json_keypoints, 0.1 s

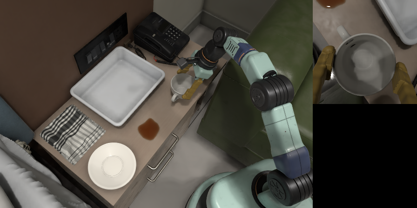R 470 66 103, 11 36 -93, 96 -28 0, 85. Camera 64 370 811, 45 -23 -86, -39 -92 4
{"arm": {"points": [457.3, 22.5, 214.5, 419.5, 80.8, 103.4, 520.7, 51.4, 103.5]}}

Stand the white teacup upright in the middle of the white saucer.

{"arm": {"points": [434.6, 69.6, 228.5, 401.8, 126.8, 117.3, 493.7, 99.3, 117.5]}}
